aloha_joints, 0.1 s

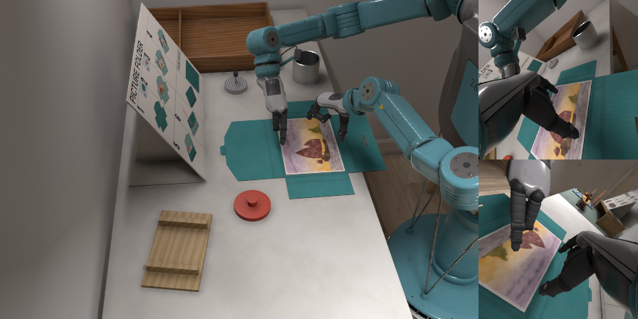R joints 65 39 -44 74 91 -82 -54, 562 -226 48, -8 3 -100, 23 97 1, 56, tips 15 0 125, 15 97 126, 6 44 74. L joints 81 0 -89 91 44 -54 38, 452 -185 54, 9 -12 -99, -48 86 -14, 60, tips 15 4 125, 16 -97 125, 6 -44 75. Torso joints 237. Base. Camera 955 696 931, -21 -68 -71, -95 31 -2
[1.418, 0.007, -1.546, 1.592, 0.760, -0.940, 0.661, 0.62, 0.015, 0.004, 0.125, 0.016, -0.097, 0.125, 0.006, -0.044, 0.075, 1.131, 0.673, -0.776, 1.284, 1.584, -1.428, -0.942, 0.58, 0.015, 0.000, 0.125, 0.015, 0.097, 0.126, 0.006, 0.044, 0.074, 0.237, 0.000, 0.000, 0.000]

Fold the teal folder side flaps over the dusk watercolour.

[1.470, 0.107, -1.581, 1.567, 1.008, -0.796, 0.373, 0.46, 0.015, -0.007, 0.120, 0.016, -0.085, 0.118, 0.006, -0.043, 0.074, 1.053, 0.769, -0.739, 1.387, 1.621, -1.408, -0.956, 0.45, 0.015, 0.009, 0.115, 0.015, 0.087, 0.120, 0.006, 0.044, 0.074, 0.238, 0.000, 0.000, 0.000]
